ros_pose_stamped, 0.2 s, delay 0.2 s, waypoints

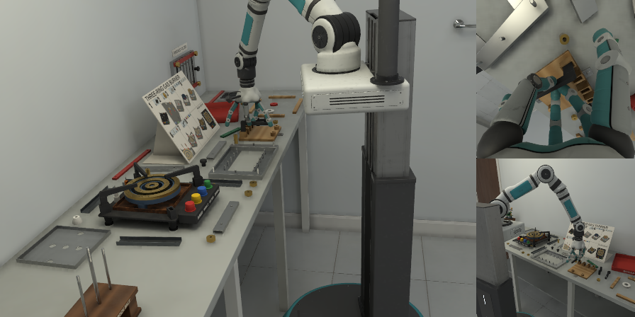R 371 -420 78, 0 0 -100, -18 -98 0, 4, tips 0 -10 146, 89 -29 146, 6 8 146, -6 8 146, -90 -29 145. Base. Camera 202 1596 735, 11 -92 -37, -99 -8 -8
pose: {position: {x: 0.3708, y: -0.4199, z: 0.0780}, orientation: {x: -0.996, y: 0.090, z: -0.001, w: 0.001}}
gripper: {position: 0.0044}
thumb: {thumb_x: 0.0000, thumb_y: -0.0101, thumb_z: 0.1460}
index: {index_x: 0.0887, index_y: -0.0286, index_z: 0.1455}
middle: {middle_x: 0.0061, middle_y: 0.0083, middle_z: 0.1462}
ring: {ring_x: -0.0062, ring_y: 0.0083, ring_z: 0.1462}
little: {little_x: -0.0899, little_y: -0.0294, little_z: 0.1448}
base: {forward: 0.0000, left: 0.0000, turn_left: 0.000}

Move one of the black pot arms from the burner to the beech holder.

pose: {position: {x: 0.3708, y: -0.4199, z: 0.0820}, orientation: {x: -0.996, y: 0.089, z: 0.002, w: 0.000}}
gripper: {position: 0.0069}
thumb: {thumb_x: 0.0000, thumb_y: -0.0110, thumb_z: 0.1460}
index: {index_x: 0.0886, index_y: -0.0286, index_z: 0.1456}
middle: {middle_x: 0.0074, middle_y: 0.0098, middle_z: 0.1464}
ring: {ring_x: -0.0062, ring_y: 0.0093, ring_z: 0.1462}
little: {little_x: -0.0909, little_y: -0.0294, little_z: 0.1448}
base: {forward: 0.0002, left: -0.0006, turn_left: 0.000}
